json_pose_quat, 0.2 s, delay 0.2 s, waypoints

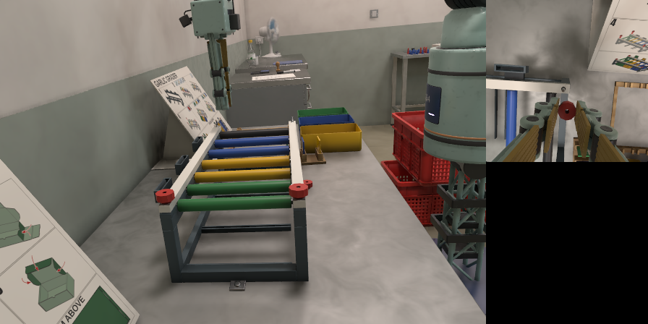R 770 315 207, 0 0 -100, -7 -100 0, 27. Base. Camera 599 1302 372, 13 -94 -32, -99 -10 -9
{"arm": {"position": [0.770, 0.315, 0.207], "rotation": [0.002, 0.999, -0.034, -0.002], "gripper": 0.027}, "base": [0.000, 0.000, 0.000]}

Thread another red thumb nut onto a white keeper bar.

{"arm": {"position": [0.777, 0.322, 0.186], "rotation": [-0.001, 0.999, 0.050, -0.001], "gripper": 0.000}}
